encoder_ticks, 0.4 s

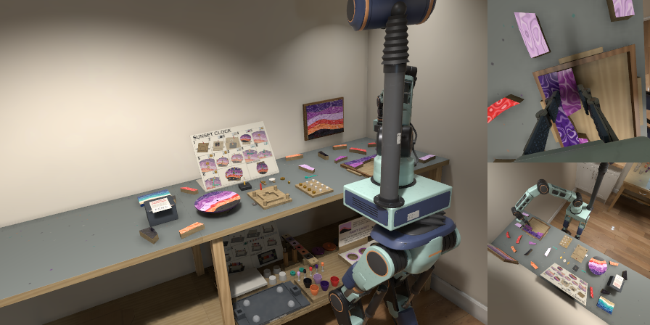R joints 53 55 18 69 -18 58 57, 489 -426 45, 1 -1 -100, -100 1 -1, 43. Torso joints 363. Base. Camera -759 875 648, 88 -35 -33, -40 -91 -11
2651,2673,2256,2832,1849,2711,2701,43,363,0,0,2048

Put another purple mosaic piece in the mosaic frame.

2651,2672,2256,2832,1849,2711,2701,58,363,0,0,2048
